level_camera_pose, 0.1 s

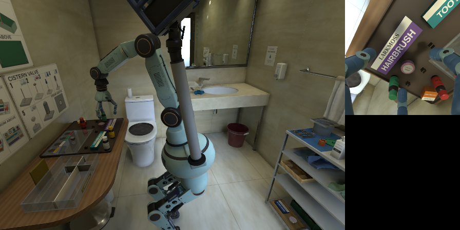R -432 405 951, -5 100 1, -97 -5 -25, 93, tips 0 -54 147, 47 27 147, -47 27 146. Base. Camera 516, -1 41 91, 100 2 0
R392601488495600501403495475093t500500500i500500500m500500500 B500500500

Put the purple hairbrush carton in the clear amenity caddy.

R392608492499600501401499483092
